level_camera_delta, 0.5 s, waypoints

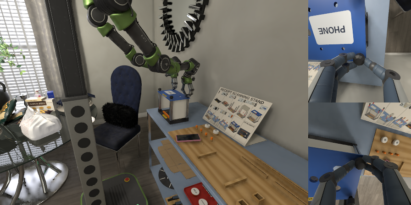R 257 353 1131, 10 99 -14, 59 -17 -79, 16, tips 0 -17 144, 12 15 145, -12 16 146. L 180 352 1368, 3 98 -18, -17 18 97, 14, tips 0 17 144, 12 -18 146, -12 -12 145. Base. Camera 582, -1 34 94, 100 2 0

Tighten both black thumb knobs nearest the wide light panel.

R500500500500539500485t500522491i500481492m500479491 L497500500500501500486t500479491i500524489m500515493 B500500500
